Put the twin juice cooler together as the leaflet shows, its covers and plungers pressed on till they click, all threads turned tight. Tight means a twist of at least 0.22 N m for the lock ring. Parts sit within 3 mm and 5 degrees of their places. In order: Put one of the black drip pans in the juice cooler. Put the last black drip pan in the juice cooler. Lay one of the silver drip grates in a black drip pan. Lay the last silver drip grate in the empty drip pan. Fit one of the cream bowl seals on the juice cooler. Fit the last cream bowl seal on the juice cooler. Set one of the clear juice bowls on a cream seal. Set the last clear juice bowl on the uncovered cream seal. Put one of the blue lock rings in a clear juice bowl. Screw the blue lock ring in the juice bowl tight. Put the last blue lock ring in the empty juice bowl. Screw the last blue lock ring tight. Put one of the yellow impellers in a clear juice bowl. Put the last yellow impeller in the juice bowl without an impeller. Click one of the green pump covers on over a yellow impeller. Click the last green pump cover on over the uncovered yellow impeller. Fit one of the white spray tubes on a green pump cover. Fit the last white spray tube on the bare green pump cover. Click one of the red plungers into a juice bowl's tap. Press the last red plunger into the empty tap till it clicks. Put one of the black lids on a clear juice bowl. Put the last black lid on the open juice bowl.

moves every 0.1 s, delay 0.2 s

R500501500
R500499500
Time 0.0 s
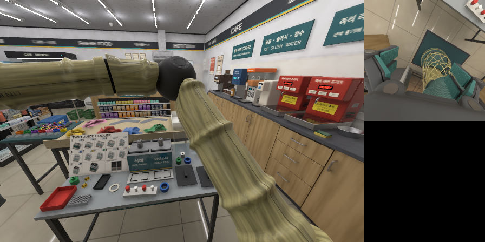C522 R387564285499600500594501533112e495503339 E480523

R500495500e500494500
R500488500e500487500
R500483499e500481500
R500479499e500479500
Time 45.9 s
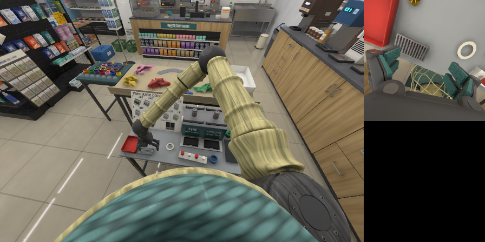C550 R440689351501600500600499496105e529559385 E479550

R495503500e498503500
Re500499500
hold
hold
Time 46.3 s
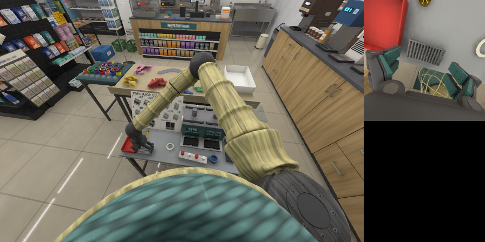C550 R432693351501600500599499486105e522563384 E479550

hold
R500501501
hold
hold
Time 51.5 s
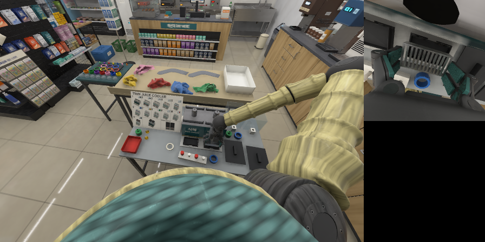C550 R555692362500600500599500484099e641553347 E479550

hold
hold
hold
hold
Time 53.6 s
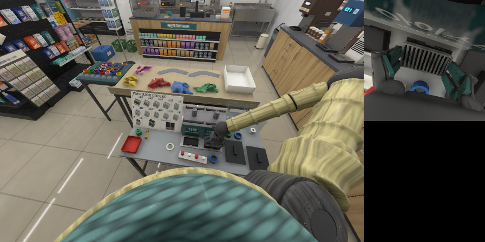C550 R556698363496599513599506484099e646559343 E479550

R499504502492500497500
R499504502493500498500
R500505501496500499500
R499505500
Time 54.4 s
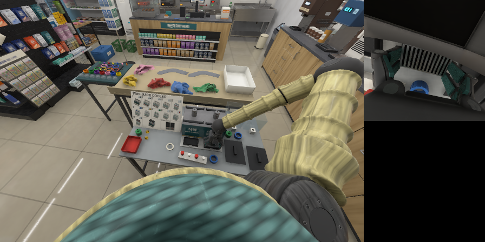C550 R556701364500600501599500484099e637555352 E479550

R500500500500500500510
R500500500500500500509
hold
hold
R499495499
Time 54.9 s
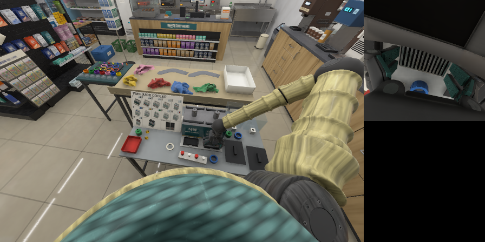C550 R556701364500600501599500484109e637555352 E479550

R499486499
R499473500
R499459500e525492472
R499452500e535502462
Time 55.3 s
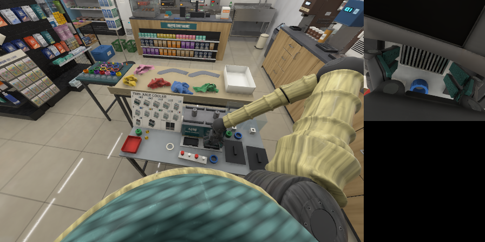C550 R556698364500600501599500484108e638554350 E479550

R500450500e532505462
R501450503499501499500e526502467
R501450508499503499500e520502472
R503450514500507499460
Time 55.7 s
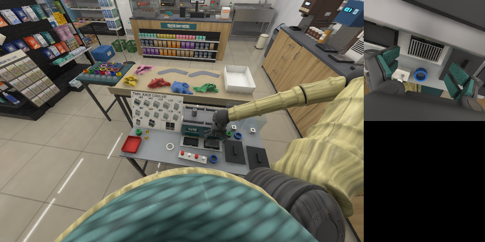C550 R556678364500600501599500484108e651553335 E479550

R506453522500513500460
R508457529500517500460
R509459533500518499479
R510459534499518499500
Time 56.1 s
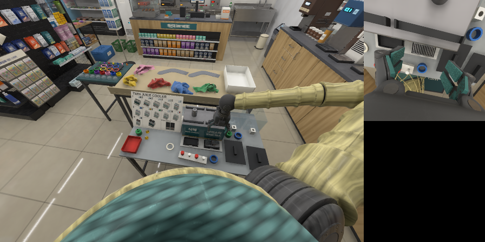C550 R558656370500600501596500473082e660555323 E479550

R509458533499518499500e500491499
R509460533500518500500e497487501
R510465533500519500500e494480503
R510471534500519499500e492479506
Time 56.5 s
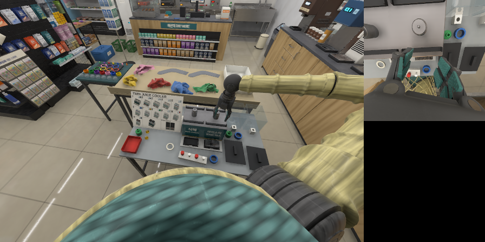C550 R562637384500600500585500448061e661552321 E479550

R509481534500518499500
R510492534501518499500
R510504534501519500500
R510515533500519500500
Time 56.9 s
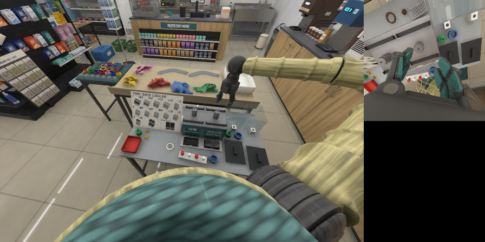C550 R567624399500600499568499426061e657544324 E479550

R510525533500518500500
R510533533501518500500e484497521
R510539533501518500500e483502523
R510542532501518500500e480502525
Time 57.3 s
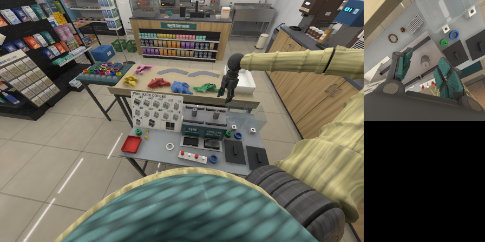C550 R571630414500600499544499410061e650537331 E479550

R510542532501518500500e478505527
R510542532501518499500e478508527
R509544528501518500500
R507546523502516500500
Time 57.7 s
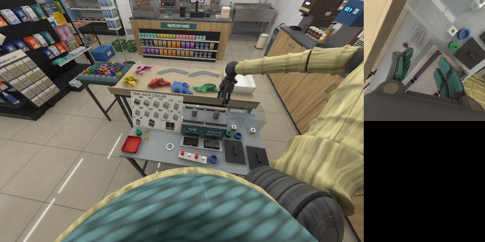C550 R576647429500600499518499402061e641538342 E479550

R505550515502509500500e481516522
R503553508501503500500e484522520
R502554503e486525518
R500550500e487521515
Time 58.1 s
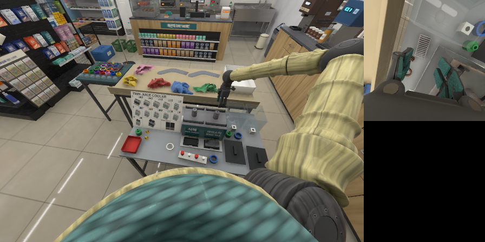C550 R579667439500600499496499400061e631543354 E479550

R500540498e489517512
R500527498e493511507
R499513498e498508503
Re500501500
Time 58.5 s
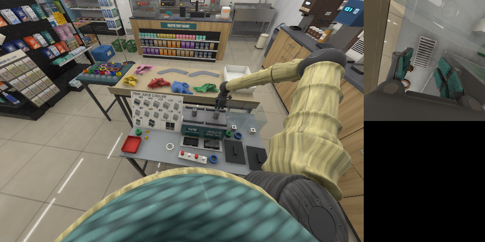C550 R579688440500600499495499400061e625552361 E479550

R500500499
hold
hold
hold
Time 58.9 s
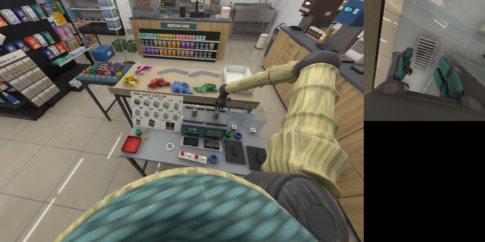C550 R579691440500600500495500400061e624554362 E479550

hold
R499506500
R499514501
R500522501
R501525501501501500500e493514507
R500521500e495512505
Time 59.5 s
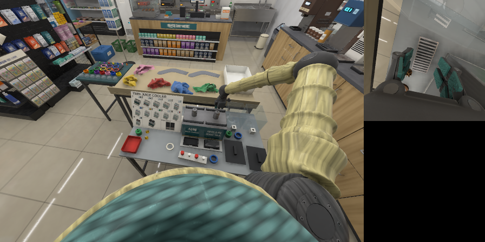C550 R579694440500600500496500400061e623555363 E479550

R500512500e496508504
R499505500e498504502
Re500501500
hold
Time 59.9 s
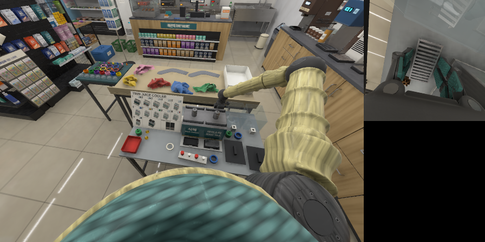C550 R579703441500600500495500400061e620560365 E479550

R500500499500500500476
hold
hold
hold
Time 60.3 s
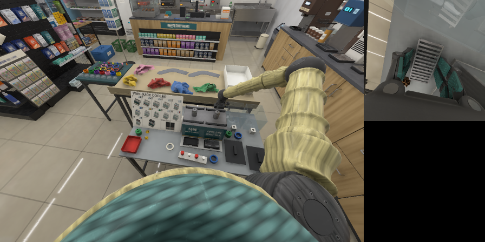C550 R579703441500600501495501400061e620560365 E479550

R499500500
hold
hold
hold
R500490499
